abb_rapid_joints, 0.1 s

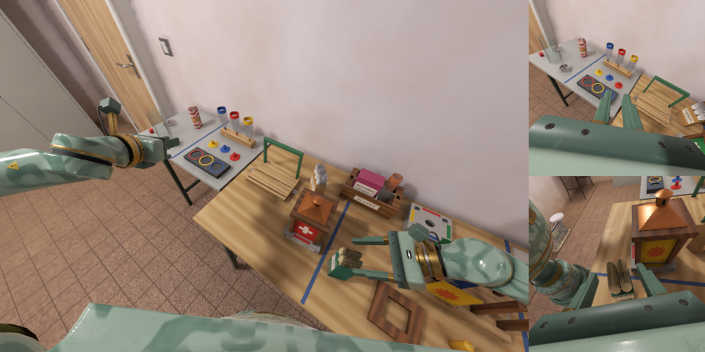R joints -15 78 -18 128 -79 39 -82, 290 -217 155, 16 79 -60, 98 -20 0, 68. L joints 84 81 -89 138 42 -64 -89, 485 302 331, 87 -8 -49, -10 -100 0, 19. Torso joints 396. Base. Head 6 49. Camera 124 7 630, 66 7 -75, 10 -100 0
T_ROB_R: MoveAbsJ [-15.1,78.2,-17.8,127.7,-79.0,39.0,-81.9], vmax, fine, tool0;
T_ROB_R: g_MoveTo 68.1;
T_ROB_L: MoveAbsJ [83.6,80.9,-88.6,137.7,41.8,-63.7,-88.7], vmax, fine, tool0;
T_ROB_L: g_MoveTo 19.3;
Set_torso [395.7];
Set_base [0.0,0.0,0.0];
Set_head [5.7,48.8];

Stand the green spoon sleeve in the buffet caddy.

T_ROB_R: MoveAbsJ [-12.1,75.3,-21.0,126.9,-83.6,40.1,-79.9], vmax, fine, tool0;
T_ROB_R: g_MoveTo 62.1;
T_ROB_L: MoveAbsJ [83.6,80.9,-88.6,137.8,41.7,-63.7,-88.7], vmax, fine, tool0;
